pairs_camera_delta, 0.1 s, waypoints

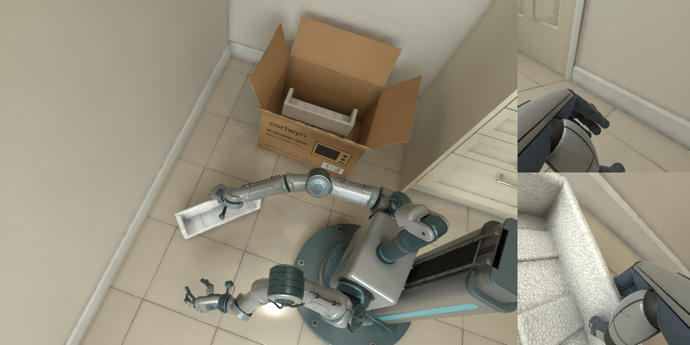R -178 132 1535, 7 38 92, -82 -50 27, 12, tips 17 38 121, 21 71 122, 3 59 125, -13 62 119, -28 63 108. L -240 430 1264, -50 -35 79, 84 -43 34, 48, tips 15 -16 122, 21 -79 124, 4 -79 123, -12 -79 119, -28 -81 107. Camera 1519, 7 -45 -89

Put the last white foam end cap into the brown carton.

R: position x=+9 y=-18 z=-31 rotation rx=-0.1 ry=+0.2 rz=+0.6 grip=-11 thumb thumb_x=-4 thumb_y=+15 thumb_z=-6 index index_x=+0 index_y=-1 index_z=-1 middle middle_x=+2 middle_y=-18 middle_z=-8 ring ring_x=+0 ring_y=+0 ring_z=+0 little little_x=+0 little_y=+0 little_z=+0 | L: position x=+0 y=+0 z=+1 rotation rx=+0.0 ry=-0.1 rz=-0.4 grip=+1 thumb thumb_x=+1 thumb_y=+0 thumb_z=+0 index index_x=+0 index_y=-1 index_z=-1 middle middle_x=+0 middle_y=+1 middle_z=+0 little little_x=+0 little_y=+0 little_z=+0
